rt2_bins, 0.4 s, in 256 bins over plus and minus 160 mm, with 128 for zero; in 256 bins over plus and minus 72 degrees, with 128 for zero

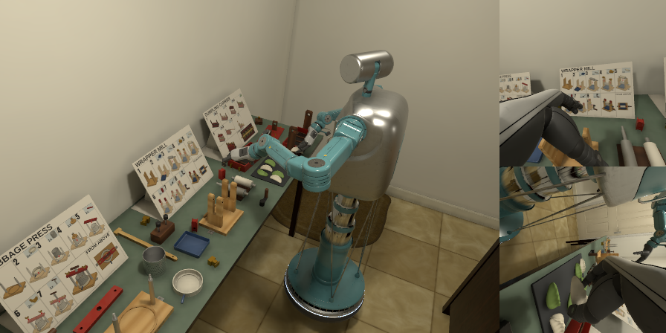R 340 -183 102, 60 12 -79, -21 98 -1, 22, tips 15 21 125, 15 73 125, 6 43 68. L 449 346 276, 25 -44 -86, -87 -49 0, 96, tips 15 12 123, 21 -106 124, 4 -106 125. Base. Camera -128 1557 1175, 33 -76 -56, -90 -44 7

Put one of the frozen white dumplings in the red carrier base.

0 127 54 132 126 128 120 236 128 128 128 128 128 128 128 128 128 128 128 128 128 128 128 0 128 128 128 128 128 128 128 128 128 128 128 128
